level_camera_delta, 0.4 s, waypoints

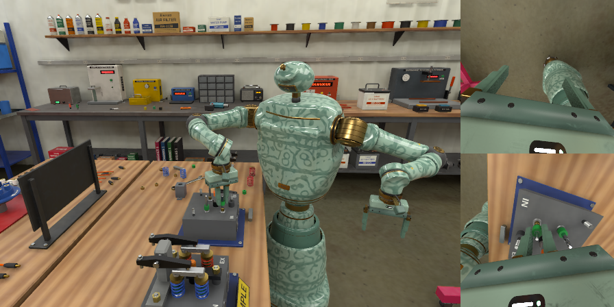R -37 521 907, 0 100 -1, -91 0 -42, 19. L 529 601 829, 0 100 0, -92 0 38, 110. Base. Camera 661, 0 35 94, 100 1 0

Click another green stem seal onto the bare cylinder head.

R499525500499500501481 L500500500 B500501500
